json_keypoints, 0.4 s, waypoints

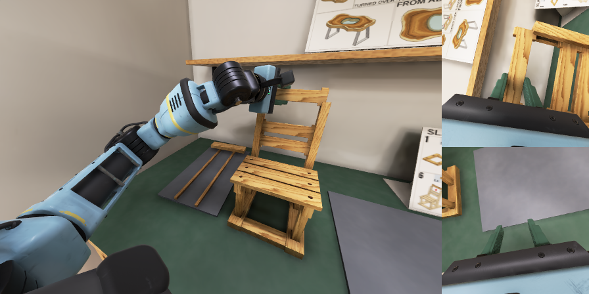R 456 -214 150, 55 16 -82, 27 -96 -1, 52. L 674 243 382, 97 -19 -16, -17 -4 -98, 33. Base. Head 43 26. Camera 202 63 435, 66 61 -44, 68 -73 0
{"right": {"points": [390.1, -233.7, 248.5, 445.8, -179.7, 150.2, 465.5, -248.7, 149.6]}, "left": {"points": [557.7, 266.1, 400.7, 669.4, 241.6, 355.5, 678.4, 243.9, 407.6]}, "base": [0.0, 0.0, 0.000], "head": [0.751, 0.455]}

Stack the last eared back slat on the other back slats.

{"right": {"points": [390.1, -233.6, 248.5, 445.8, -179.7, 150.2, 465.5, -248.6, 149.6]}, "left": {"points": [556.8, 265.6, 395.9, 671.2, 242.0, 366.7, 674.7, 242.8, 386.9]}, "base": [0.0, 0.1, 0.000], "head": [0.750, 0.455]}
